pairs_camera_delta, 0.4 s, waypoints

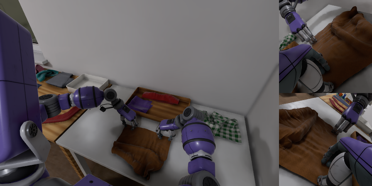R 138 238 778, 2 79 61, -91 -23 34, 31, tips 15 24 124, 23 69 125, 6 70 126, -10 40 66. L -60 193 845, 4 79 61, -91 -22 34, 30, tips 15 -24 125, 24 -69 125, 6 -69 125, -10 -40 67. Base. Camera 1468, -3 -79 -61

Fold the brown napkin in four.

R: position x=+0 y=+2 z=+2 grip=+1 thumb thumb_x=+0 thumb_y=-1 thumb_z=+0 index index_x=+0 index_y=+0 index_z=+0 ring ring_x=+0 ring_y=+0 ring_z=+0 | L: position x=+0 y=+3 z=+2 grip=+1 thumb thumb_x=+0 thumb_y=+0 thumb_z=+0 index index_x=+0 index_y=-1 index_z=+0 middle middle_x=+0 middle_y=+0 middle_z=+0 ring ring_x=+0 ring_y=+0 ring_z=+0 | base forward=+0 left=+0 turn_left=+0.0
